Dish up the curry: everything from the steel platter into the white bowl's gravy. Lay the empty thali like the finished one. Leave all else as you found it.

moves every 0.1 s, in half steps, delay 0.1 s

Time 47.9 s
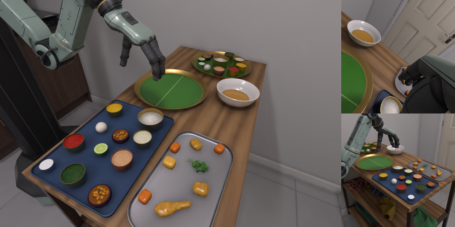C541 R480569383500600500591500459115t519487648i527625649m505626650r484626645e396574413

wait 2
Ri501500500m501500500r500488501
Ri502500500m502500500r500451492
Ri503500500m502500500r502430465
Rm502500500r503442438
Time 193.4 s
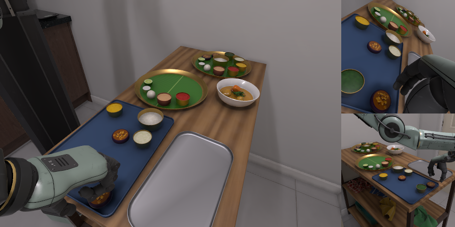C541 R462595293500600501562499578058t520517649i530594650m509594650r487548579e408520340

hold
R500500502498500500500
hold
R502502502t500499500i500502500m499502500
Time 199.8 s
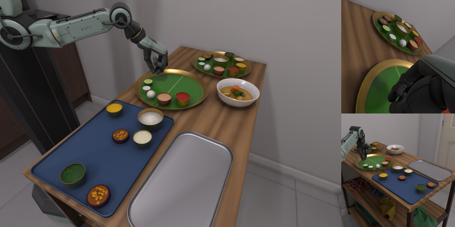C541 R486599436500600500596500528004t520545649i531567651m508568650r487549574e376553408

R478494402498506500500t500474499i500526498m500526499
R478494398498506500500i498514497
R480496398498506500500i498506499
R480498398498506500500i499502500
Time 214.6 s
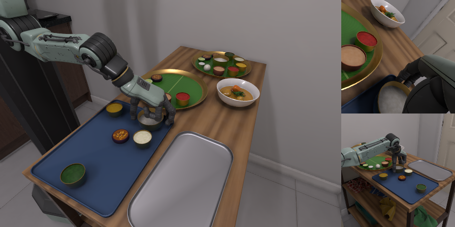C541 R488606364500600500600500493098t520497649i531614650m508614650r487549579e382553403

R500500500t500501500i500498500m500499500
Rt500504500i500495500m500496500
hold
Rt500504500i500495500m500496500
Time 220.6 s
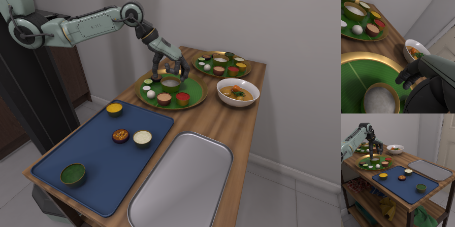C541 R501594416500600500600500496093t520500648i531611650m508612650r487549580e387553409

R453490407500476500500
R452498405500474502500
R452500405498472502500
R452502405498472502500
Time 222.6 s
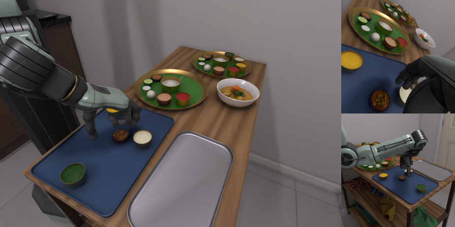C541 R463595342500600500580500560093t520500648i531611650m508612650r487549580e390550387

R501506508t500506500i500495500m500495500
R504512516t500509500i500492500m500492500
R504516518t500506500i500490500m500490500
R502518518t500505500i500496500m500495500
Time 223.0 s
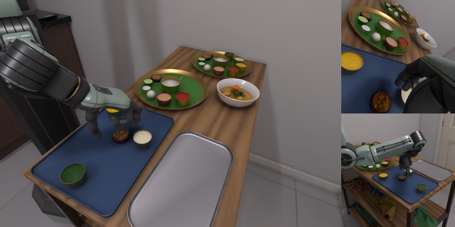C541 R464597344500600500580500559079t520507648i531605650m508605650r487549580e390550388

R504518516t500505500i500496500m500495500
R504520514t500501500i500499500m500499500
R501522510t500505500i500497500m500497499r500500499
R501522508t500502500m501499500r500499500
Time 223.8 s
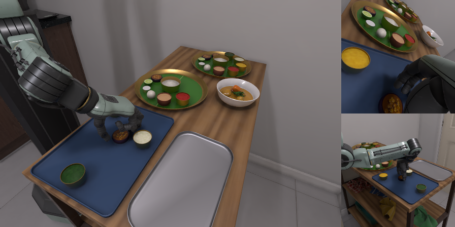C541 R465607348500600500580500559065t519514648i531599650m508598650r487548580e388551391

R500514500m500501500
R500504500
hold
hold
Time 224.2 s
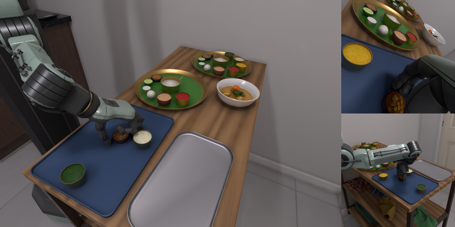C541 R465610348500600500580500559066t519514648i531598650m508599650r487548580e388551391

Rt500504500i500497500m500497500
Rt500505500i500495500m500495500
Rt500505500i500495500
Rt500504500i500495500m500495500
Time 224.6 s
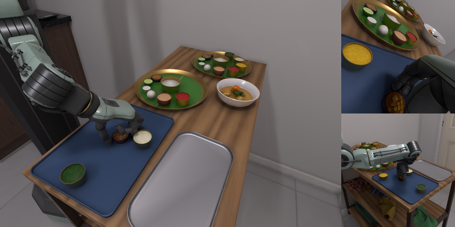C541 R465610348500600500580500559059t519517649i531595650m508595650r487548580e388551392

Rt500504500i500495500m500495500
Ri500495500m500495500
Rt500499500i500494500m500495500
Rt500502500i500499500m500499500r500500499
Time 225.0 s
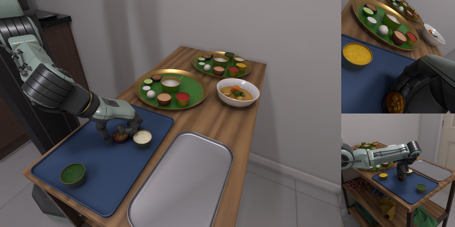C541 R465610348500600500580500559051t519520649i531590650m508590650r487548580e388551392

Rt500507499i500499499m500499499r500500496
Rt501508499
R500490502t501508499i500497499m500497499r500500496
R502470504i500496500r500500497
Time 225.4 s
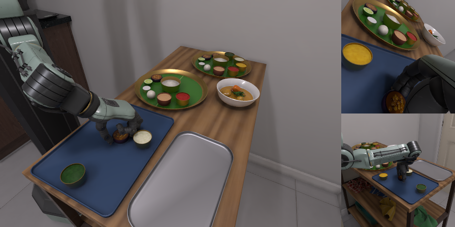C541 R465610348500600500580500559050t520521648i531590650m508590649r487549576e388551392

R509454521r500500497
R518448546500502500500r500500497
R525454572502510500500r500501497
R533468589502522500500
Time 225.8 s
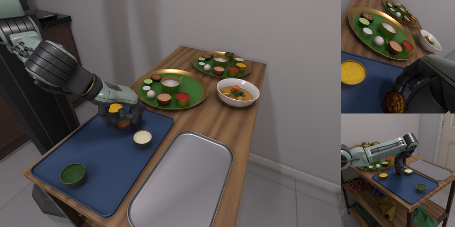C541 R468600355500600500581500558049t520521648i531589650m508589649r487549572e387552394

R536482598500528500500r500501498
R536492600500532498500
R538498598502532498500r500501498
R536500594502530498500
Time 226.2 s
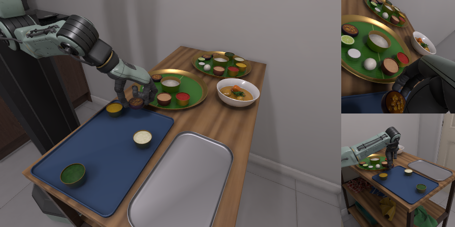C541 R475596377499600500592501539049t520521648i531589650m508589649r487550570e379553405

R535500590502530498500
R535502588502530498500
R533500589502528498500
R533500589500528498500
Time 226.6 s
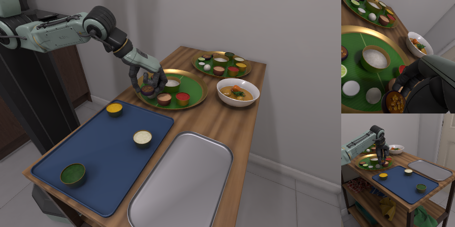C541 R483596397499600500599501517049t520521648i531589650m508589649r487551569e373553408

R533500587500528498500
R535500588502528498500
R535500590502528498500
R536500594502530500500
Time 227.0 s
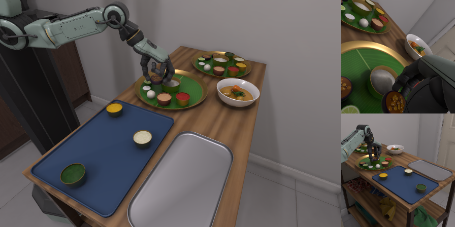C541 R491596416500600500600500495049t520521648i531589650m508589649r487551569e375553408

R536500598502532500500
R536500598502528500500
R536502594502522500500
R530502579502516500500
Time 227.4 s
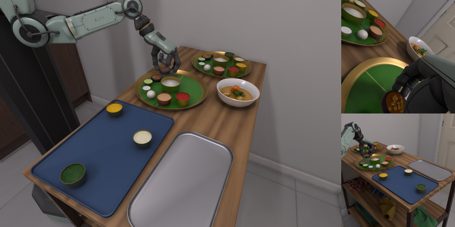C541 R499596438500600500596500473049t520521648i531589650m508589649r487551569e387553412

R521506556
R512506531
R503502512
hold
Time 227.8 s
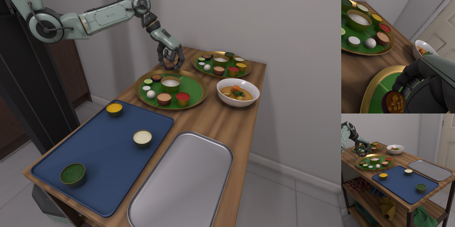C541 R503598449500600500595500468049t520521648i531589650m508589649r487551569e395551418

hold
hold
R502516498
R502532498498500500500
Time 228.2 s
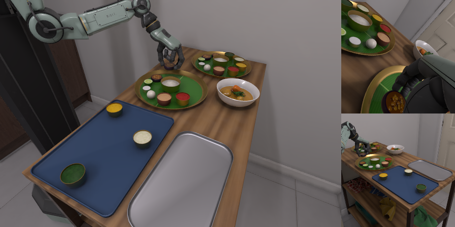C541 R503598449500600501595500468049t520521648i531589650m508589649r487551569e395551418

R500542498
R500544500500500498500
R500538500
R500526500
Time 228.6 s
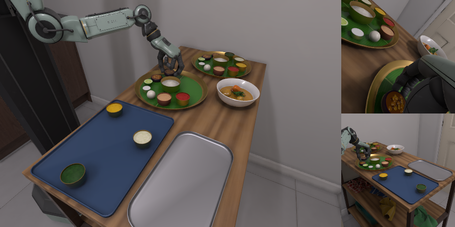C541 R503607449500600500595500468049t520522648i531589650m508589649r487551569e395551418

R500512500
hold
R498500500
hold
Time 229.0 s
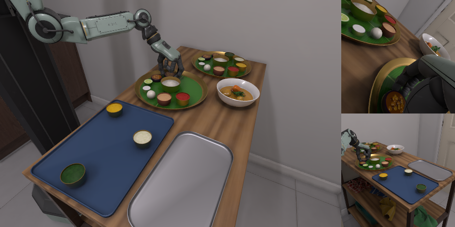C541 R503610449501600500595499468049t520522648i531589650m508589649r487551569e395551418

R500500500t501504500m500498500
Rt500501500i500499500m500499500
Rt500499500i500501500m500501500
hold
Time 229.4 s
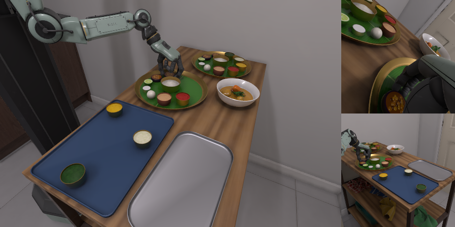C541 R503610449501600500595499468050t520521648i531589650m508589650r487551569e395551417

Ri500501500m500501500
Rt500499500i500501500m500501500
Rt500497500i500503500m500503500
Rt500493500i500508500m500507500r500499503
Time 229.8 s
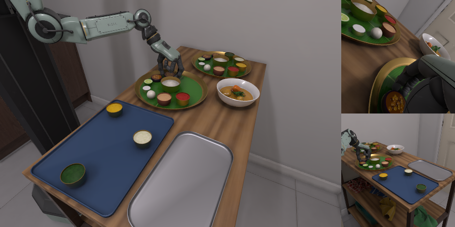C541 R503610449501600500595499468053t520519648i531591650m508591650r487551569e395551417

Rt500493500i500509500m500508500r500499506
Rt500496500r500499507
Rr500499506
Rr500499505
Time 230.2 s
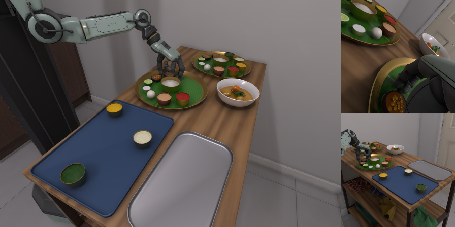C541 R503610449501600500595499468068t519513648i531600650m508599650r487549576e395551417

hold
hold
R500496500
R498478498
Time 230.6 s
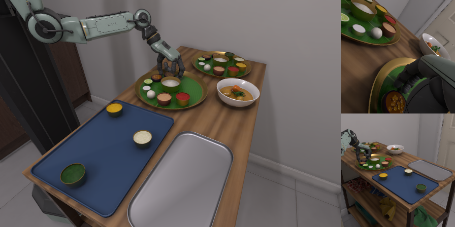C541 R503610449501600500595499468068t519513648i531600650m508600650r487548579e395551417

R495458493
R481442476500506500500
R467436460500514502500
R460450448500524502500
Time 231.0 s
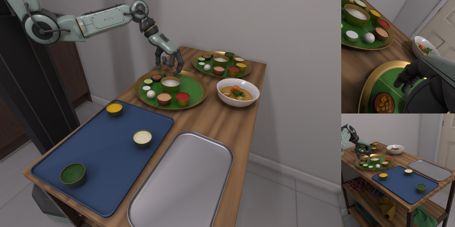C541 R500600445501600500594499465068t519513648i531600650m508600650r487548579e393551416

R457470445498532500500
R457482445498536500500
R457490445500538502500
R457496443500538502500
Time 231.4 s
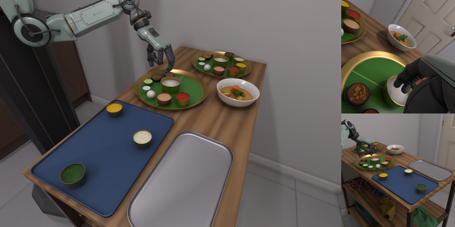C541 R491593433501600500583499444068t519513648i531600650m508600650r487548579e386553413

R455500443498536502500
R455500443498538502500
R455500443498538500500
R455502443498538500500
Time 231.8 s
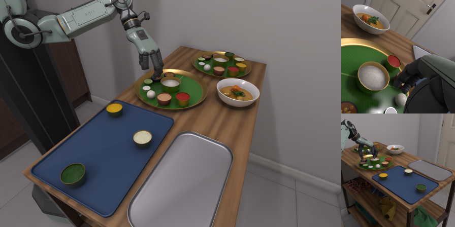C541 R481592421501600500563500423068t519513648i531600650m508600650r487548579e380553410

R455502443498538502500
R455500443500538502500
R455500443500538502500
R457500443498536502500
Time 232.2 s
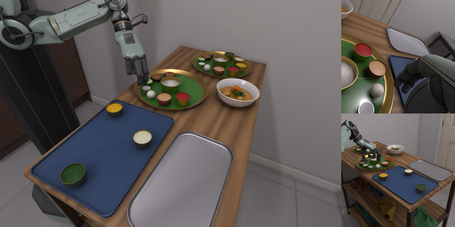C541 R471592408500600501539500408068t519513648i531600650m508600650r487548579e375553408

R455502443498536502500
R455502443498538500500
R455500443498538500500
R452502439498534502500
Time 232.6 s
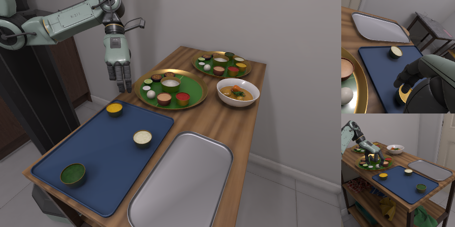C541 R461592396500600500512500401068t519513648i531600650m508600650r487548579e371553407

R452504439498528502500
R460506448498518500500
R469508463
R486506482
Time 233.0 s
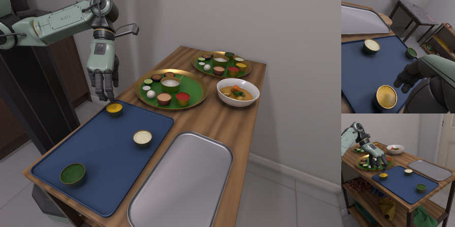C541 R451593384500600500494500400068t519513648i531600650m508600650r487548579e365553407

R495502495
hold
R502500500500500500500
R502502498
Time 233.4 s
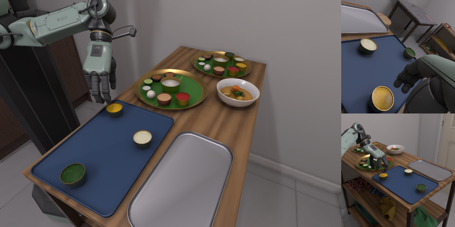C541 R450594382500600500494500400068t519513648i531600650m508600650r487548579e363553407

R507506489
R514516482
R517530478
R517540476
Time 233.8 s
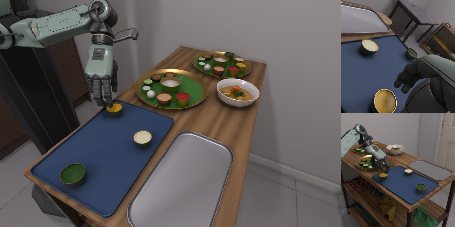C541 R452597380500600500494500400068t519513648i531600650m508600650r487548579e364553407

R510542485
R502540496
R498532500
R498524500
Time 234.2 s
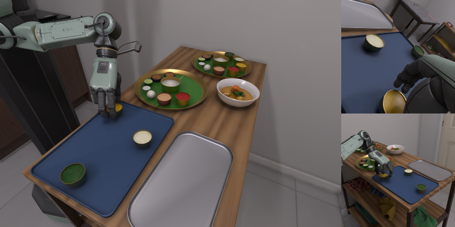C541 R454606377500600500494500400068t519513648i531600650m508600650r487548579e366553408

R500512500
hold
R500500500
hold
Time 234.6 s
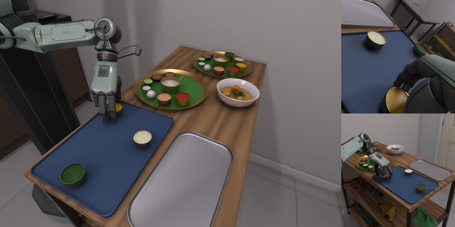C541 R454608377500600500494500400068t519513648i531600650m508600650r487548579e365553408

Rt500502500i499498500m500498500
Rt500506500i499495500m500495500
Ri500495500
Rt500505500i500495500m500495500
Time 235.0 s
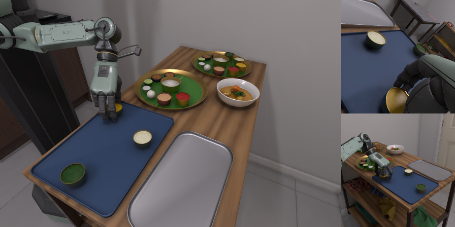C541 R454608377500600500494500400061t520516648i530597650m508596650r487548579e365553408

Rt500504500i500495500m500495500
Ri500495500m500495500
Rt500503500i500495500m500495500
Rt500499500i500494500m500501500
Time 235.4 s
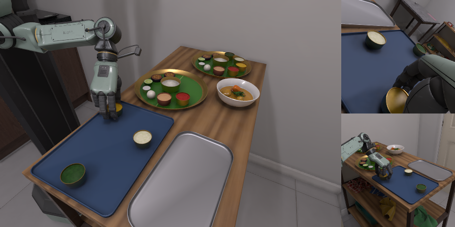C541 R454608377500600500494500400052t520520649i531591650m508591650r487548579e365553408

Rt500501500i500499500m500499500
Rt500506499i500499499m500498499r500500499
Rt501511499i500497499m500495499r500500496
Rt501511499
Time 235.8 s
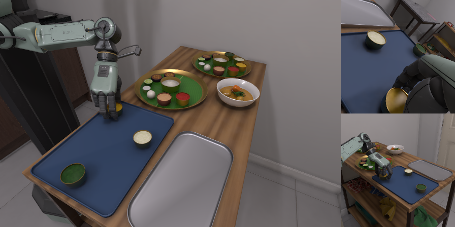C541 R454608377500600500494500400051t519520648i531590650m508590650r487548579e365553408

R500496500i499494499m500495499r500500496
R504480502m500494499r500500497
R511462505r500500497
R532452514t500510499m500495499r500501497
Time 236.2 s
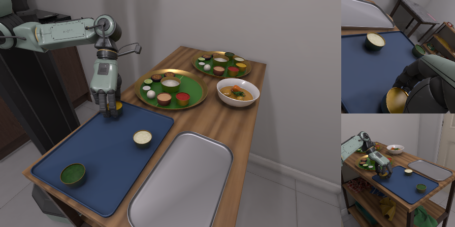C541 R454605377500600500494500400049t520521649i531589650m508590650r487548574e366553408

R557448525
R578460533r500501497
R593476539502498500500
R598486543502496500500t501511499r500501497
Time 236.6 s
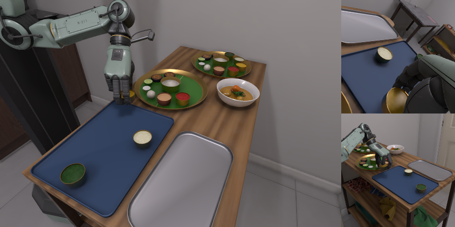C541 R468596383500600500494500400049t519521649i531589650m508589650r487550570e378553408

R596492543500496500500
R596496543500496500500
R596498543502496498500r500501499
R598498543502496498500
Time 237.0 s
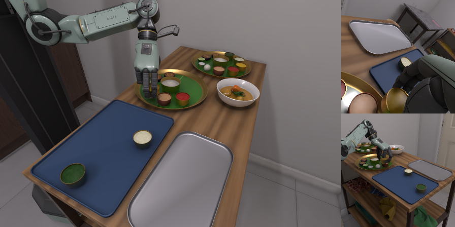C541 R490595393500600500497500400049t519521649i531589650m508590650r487551568e400550411

R596498541500496500500
R596498543500494498500
R596498543502496498500
R589500540502496498500
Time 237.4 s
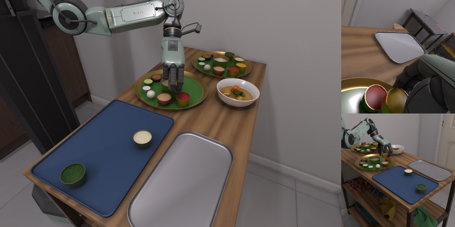C541 R511595402500600500500500400049t519521649i531589650m508590650r487551567e420542416

R581500537
R562504529
R545506519
R523504509
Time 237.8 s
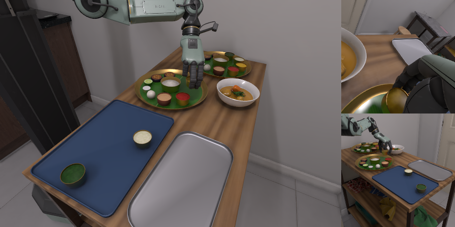C541 R527596410500600500501500400049t519521649i531589650m508590650r487551567e438530422

hold
hold
hold
R500516500500498500500
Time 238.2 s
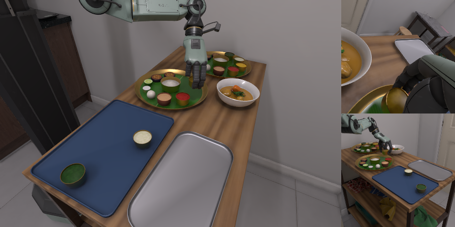C541 R529596410500600500502500400049t519521649i531589650m508590650r487551567e441527423

R502534502
R500542502
R500542500
R498536498
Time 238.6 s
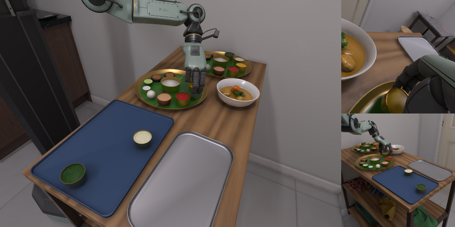C541 R530603411500600500502500400049t520521649i531589650m508590650r487551567e443526423

R500524500
R500512500
hold
hold
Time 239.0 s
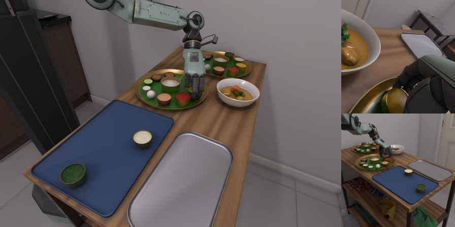C541 R529608410500600500502500400049t519521649i531589650m508590650r487551567e445524423

hold
Rt501505500i500498500m500498500
Rt500501500i500499500m500499500
Rt500499500i500501500m500501500
